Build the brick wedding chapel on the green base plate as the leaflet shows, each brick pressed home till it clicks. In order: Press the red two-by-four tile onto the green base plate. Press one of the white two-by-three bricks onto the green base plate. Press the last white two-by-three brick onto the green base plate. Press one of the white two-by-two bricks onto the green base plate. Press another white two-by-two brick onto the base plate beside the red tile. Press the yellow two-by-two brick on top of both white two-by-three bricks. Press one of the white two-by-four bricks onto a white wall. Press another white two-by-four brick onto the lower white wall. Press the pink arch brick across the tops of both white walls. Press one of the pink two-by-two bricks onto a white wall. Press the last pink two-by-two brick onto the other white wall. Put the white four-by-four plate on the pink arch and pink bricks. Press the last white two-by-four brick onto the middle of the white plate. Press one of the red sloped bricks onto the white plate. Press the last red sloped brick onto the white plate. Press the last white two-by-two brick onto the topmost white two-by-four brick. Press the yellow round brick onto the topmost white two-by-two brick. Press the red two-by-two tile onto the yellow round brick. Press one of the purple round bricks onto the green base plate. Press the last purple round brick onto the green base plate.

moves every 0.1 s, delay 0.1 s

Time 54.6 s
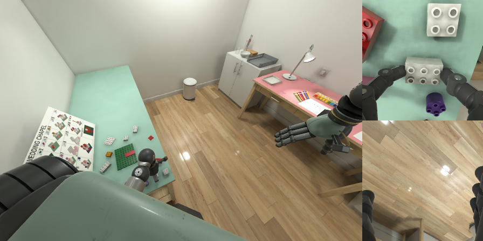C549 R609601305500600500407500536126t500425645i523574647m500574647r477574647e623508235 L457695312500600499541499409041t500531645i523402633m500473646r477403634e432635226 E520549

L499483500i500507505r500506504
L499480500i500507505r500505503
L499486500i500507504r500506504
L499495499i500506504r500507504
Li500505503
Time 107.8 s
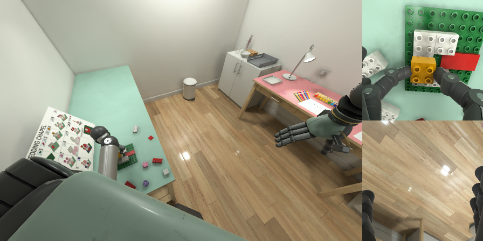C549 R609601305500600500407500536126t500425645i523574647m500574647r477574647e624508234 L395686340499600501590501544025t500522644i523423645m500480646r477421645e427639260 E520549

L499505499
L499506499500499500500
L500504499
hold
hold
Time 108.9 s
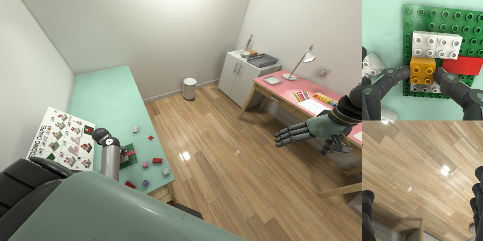C549 R609601305500600500407500536126t500425645i523574647m500574647r477574647e623508235 L394689341499600501589500545025t500521644i523423645m500479646r477421645e429640261 E520549

L501506498
L500503498
L499502499500500500500
L499501499
hold
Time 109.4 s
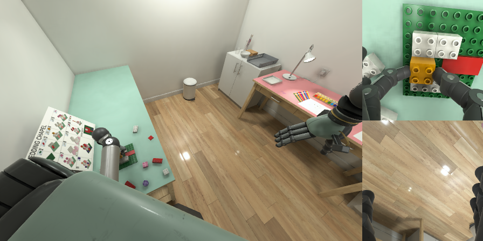C549 R609601305500600500407500536126t500425645i523574647m500574647r477574647e623508235 L395689341499600500589501545025t500521643i523423645m500479646r477421645e429640261 E520549

L499501499
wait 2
Lt500488496m500520493
L499500499t500499500m500501500
Lt500501500m500499500
L499500499
L499499499t500500499
L499497499t500501500m500499500
L499493499t500504500i500498499m500496500r500498499
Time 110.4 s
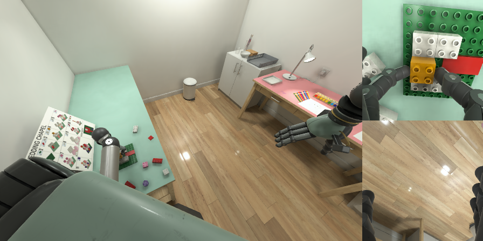C549 R609601305500600500407500536126t500425645i523574647m500574647r477574647e624508234 L395689340499600500589500545029t500524644i523423645m500477646r477421645e429640260 E520549

L500489499t500510500i500487493m500490500r500488493
L500486499t500513500i500484491m500488500r500486492
L499484499t500514501i500484490m500488501r500485490
L495484495500495500500t500513501i500487491m500489501r500487491
L489484490500490500500t500513500i500490492m500489500r500490492
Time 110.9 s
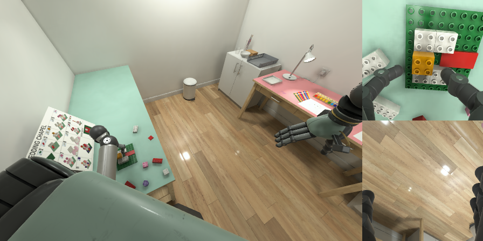C549 R609601305500600500407500536126t500425645i523574647m500574647r477574647e624508234 L394683340499600501589501545052t500535644i523408638m500465646r477408638e425639260 E520549

L482485483500486499500t500513500m500488500r500493495
L478487480500483499500t500512500i500496497m500488500
L476497478499482499500t500509500
L476509478499482500500
L479519481500482500500
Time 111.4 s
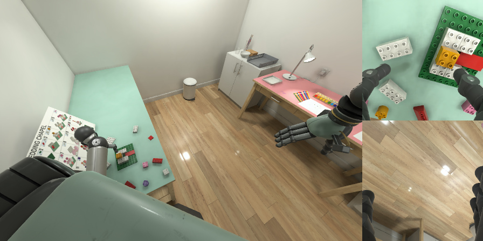C549 R609601305500600500407500536126t500425645i523574647m500574647r477574647e624508235 L385677332500600500574500567086t500552645i523397629m500449647r477398629e420638256 E520549

L481523484500482500500
L486523487500485500500
L490518490500489500500
L495509494500494500500
hold
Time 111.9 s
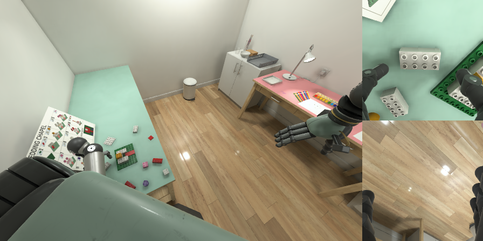C549 R609601305500600500407500536126t500425645i523574647m500574647r477574647e624508235 L375688324501600500551499586089t500554645i523398629m500447647r477398629e425639256 E520549

hold
L500499500500500501500
hold
hold
L499507500t500495500m500500499
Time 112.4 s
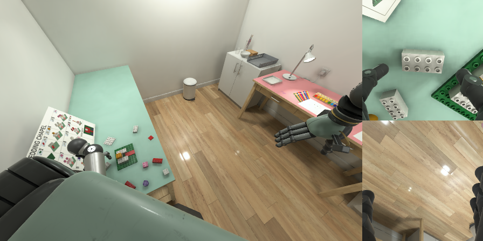C549 R609601305500600500407500536126t500425645i523574647m500574647r477574647e624508235 L375689324500600500549500587089t500554645i523398629m500447647r477398629e425639256 E520549

L499514500500499500500t500491500m500504499
L500515500t500489500m500507500
L499511499t500490500m500510500
L500506499m500511500
Lm500512500
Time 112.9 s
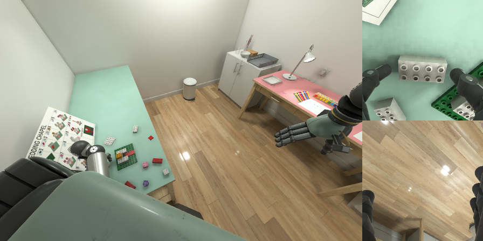C549 R609601305500600500407500536126t500425645i523574647m500574647r477574647e624508235 L375695324500600500549500587074t500545645i523398629m500453647r477398629e428640259 E520549

Lt500496500m500506500
Lt500496500m500505500
Lm500506500
Lt500487498i500503502m500522496r500504503
Lt500477495i500506505m500535489r500506505
L500499499t500473493i500506505m500539486r500506505
L500494499t500471493i500506505m500540486r500506505
